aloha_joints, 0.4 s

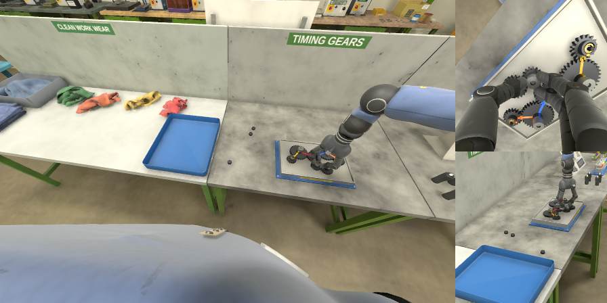R joints 97 48 -111 117 -74 -3 102, 655 -266 75, 0 0 -100, 57 82 0, 14, tips 0 -18 176, 15 19 178, -15 17 177. Torso joints 720. Base. Camera 125 19 717, 55 21 -81, 35 -93 -1
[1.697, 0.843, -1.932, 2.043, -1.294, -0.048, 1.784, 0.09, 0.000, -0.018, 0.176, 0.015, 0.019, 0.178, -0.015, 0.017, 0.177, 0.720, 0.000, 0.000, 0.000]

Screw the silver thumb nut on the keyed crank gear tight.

[1.732, 0.832, -1.973, 2.051, -1.276, -0.040, 2.305, 0.00, 0.000, 0.012, 0.160, 0.015, -0.005, 0.168, -0.015, -0.005, 0.167, 0.716, 0.000, 0.000, 0.000]
